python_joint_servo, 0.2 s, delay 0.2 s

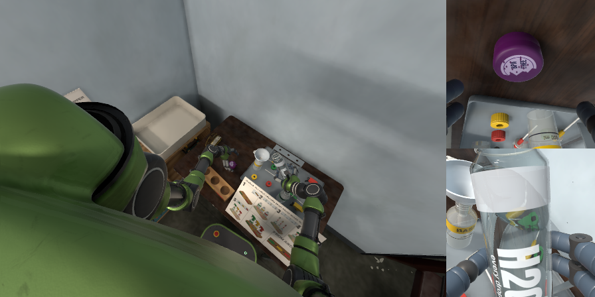R joints -2 -1 86 47 -75 4, 578 -67 210, 76 42 -49, 64 -61 47, 49, tips 0 -34 145, 12 32 146, -12 32 146. L joints 16 7 57 64 -35 135, 550 218 66, 15 -51 -84, 99 11 11, 104, tips 0 61 146, 12 -60 147, -12 -60 147. Torso joints 803. Base. Camera 93 35 1043, 45 26 -86, 50 -87 0
right.servo_j([-0.044, -0.014, 1.499, 0.827, -1.304, 0.071])
right.gripper.move(0.049)
right.move_thumb(0.000, -0.034, 0.145)
right.move_index(0.012, 0.032, 0.146)
right.move_middle(-0.012, 0.032, 0.146)
left.servo_j([0.279, 0.127, 1.003, 1.125, -0.611, 2.356])
left.gripper.move(0.104)
left.move_thumb(0.000, 0.061, 0.146)
left.move_index(0.012, -0.060, 0.147)
left.move_middle(-0.012, -0.060, 0.147)
torso.move(0.803)
base.move(0.000, 0.000, 0.000)

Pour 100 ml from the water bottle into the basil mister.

right.servo_j([-0.167, 0.023, 1.450, 0.715, -1.207, 0.256])
right.gripper.move(0.034)
right.move_thumb(0.000, -0.006, 0.137)
right.move_index(0.012, 0.010, 0.140)
right.move_middle(-0.012, 0.009, 0.140)
left.servo_j([0.350, 0.106, 0.851, 1.694, -0.537, 2.271])
